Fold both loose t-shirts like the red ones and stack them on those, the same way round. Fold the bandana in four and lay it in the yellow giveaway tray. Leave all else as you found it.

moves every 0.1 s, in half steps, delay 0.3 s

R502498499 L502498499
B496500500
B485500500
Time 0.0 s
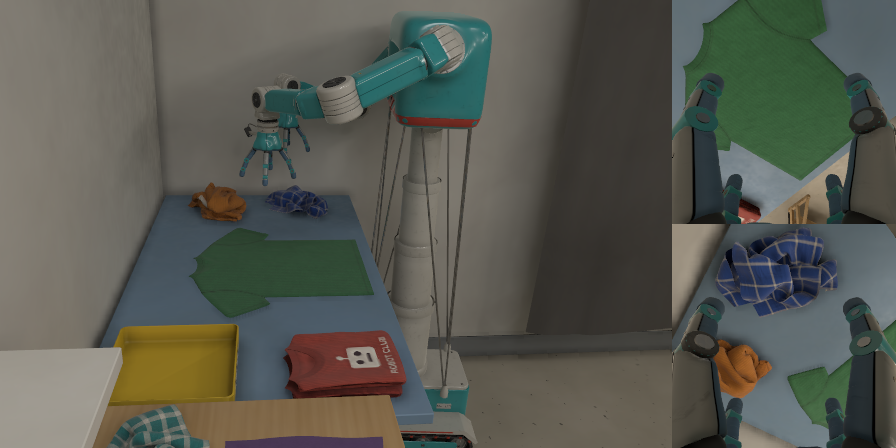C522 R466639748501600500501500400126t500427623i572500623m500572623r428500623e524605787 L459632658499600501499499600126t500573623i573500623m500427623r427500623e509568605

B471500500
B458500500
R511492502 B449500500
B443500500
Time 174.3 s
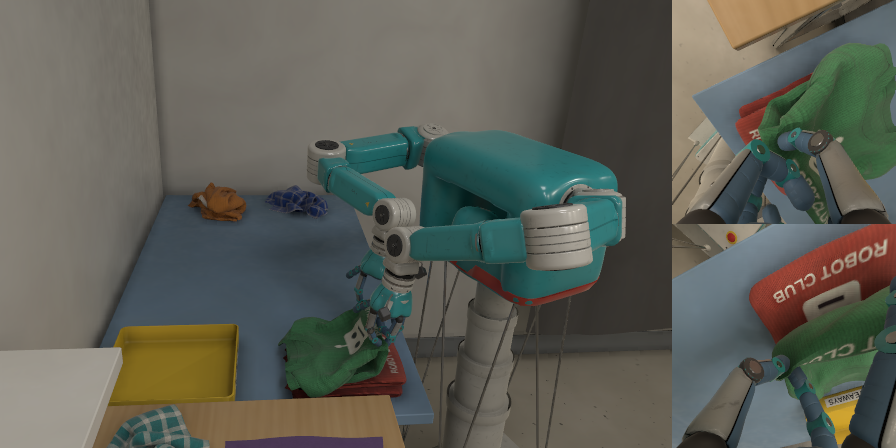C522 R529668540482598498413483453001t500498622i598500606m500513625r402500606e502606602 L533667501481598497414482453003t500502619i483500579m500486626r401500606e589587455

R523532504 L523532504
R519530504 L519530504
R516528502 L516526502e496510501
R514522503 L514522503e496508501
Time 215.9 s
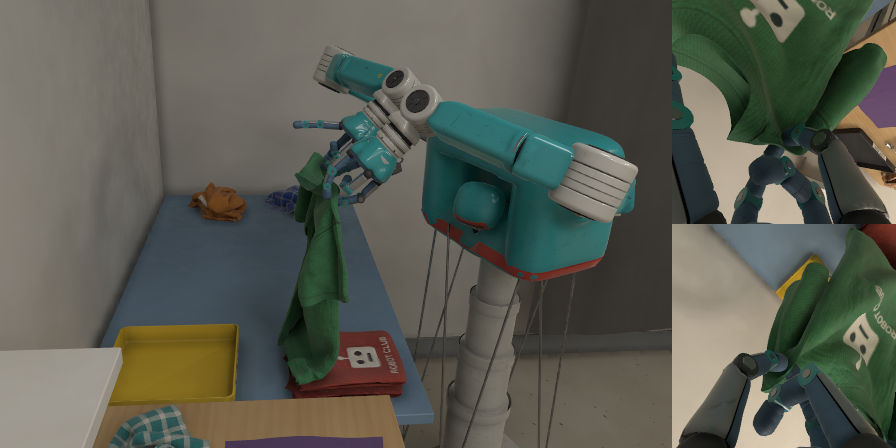C522 R501589545430571492511500401001t500495621i483500579m500509623r402500606e506552613 L506588495430571492570571508001t500506622i599500606m500492622r517500579e597565453

R502456499e497470499 L501456502e500464500
R502460499e497472499 L503460501e500468500
R503464501e496474500 L503462501e499470498
R501460502e496474500 L503460501e499466498
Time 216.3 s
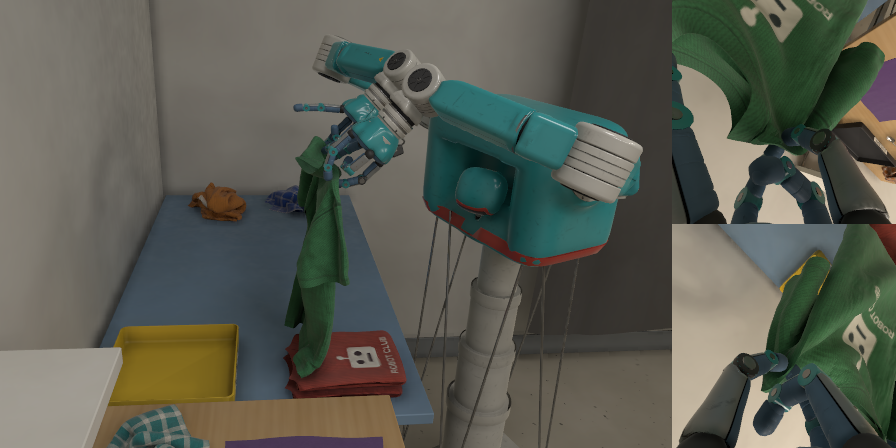C522 R502580544430571492511500401001t500495621i483500579m500509623r402500606e506546613 L506579495430571492570571508001t500506622i599500606m500492622r517500579e597557453

R501458502e495474498 L501460502e500466500
R503460501e495478498 L503460501e499468498
R503468501e494482496 L502466499e499472498
R503478501e494490496 L502478499e499482498
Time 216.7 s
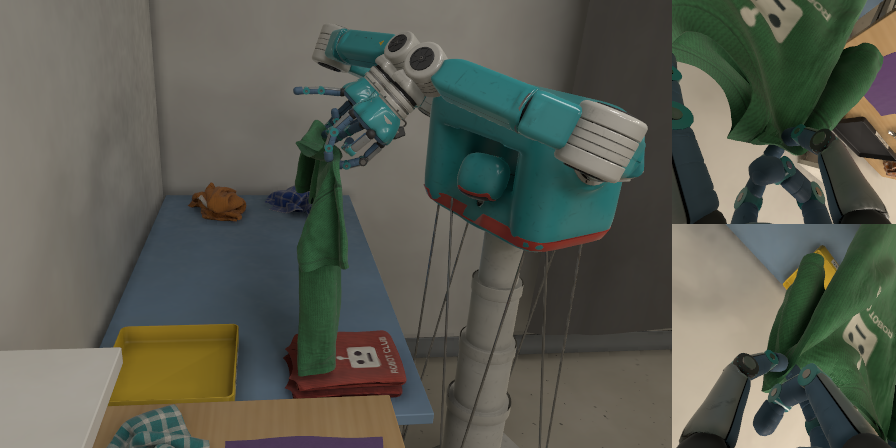C522 R501571544430571492511500401001t500495621i483500579m500509623r402500606e505538612 L506570495430571492570571508001t500506622i599500606m500492622r517500579e597548453

Re495502498
hold
hold
hold
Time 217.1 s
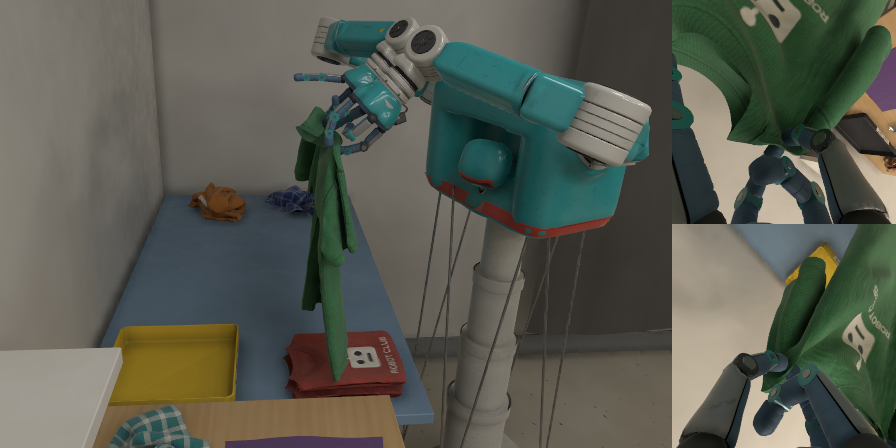C522 R502567544430571492511500401001t500495621i483500579m500509623r402500606e504536611 L506566495430571492570571508001t500506622i599500606m500492622r517500579e597544453

hold
hold
hold
hold
